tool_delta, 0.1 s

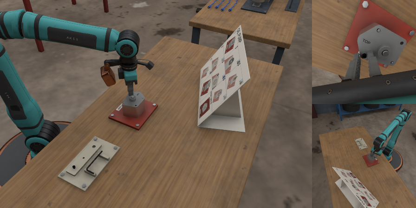R -103 727 911, -1 100 0, 21 0 -98, 17. Camera 815, 1 66 75, 100 -1 0

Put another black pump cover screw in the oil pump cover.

R498503482500500497513
